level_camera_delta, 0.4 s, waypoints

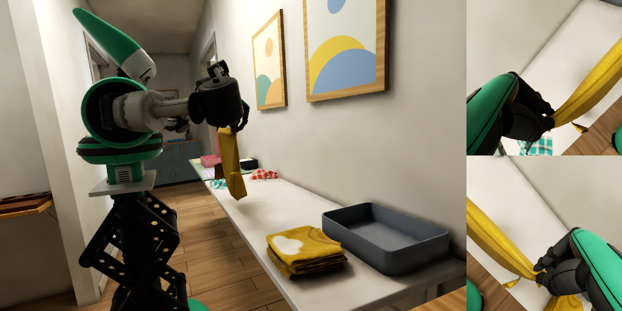R 1 38 888, -20 97 -13, 83 24 51, 0, tips 13 40 124, 22 50 126, 3 52 125, -12 47 122, -28 49 109. L -65 39 1099, -24 97 -1, -97 -24 -5, 0, tips 15 -37 125, 22 -50 126, 2 -47 124, -12 -47 122, -28 -49 109. Base. Camera 408, -1 16 99, 100 9 0

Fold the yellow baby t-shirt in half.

R499496499499500500500t508539478i497477489m502489494r500500500l500501500 L498495499500500501500t505461479i497523488m503509494r500499500
